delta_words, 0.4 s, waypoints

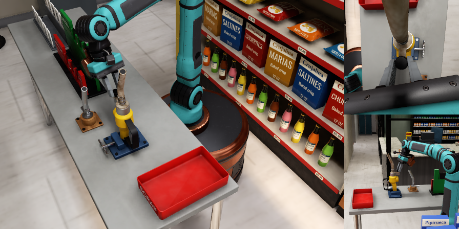R -202 755 941, 24 94 -24, -71 0 -70, 26. Camera 1789, -1 68 74, 100 1 0

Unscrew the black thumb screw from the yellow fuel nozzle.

R right 2 near 1 ccw 49 close 9
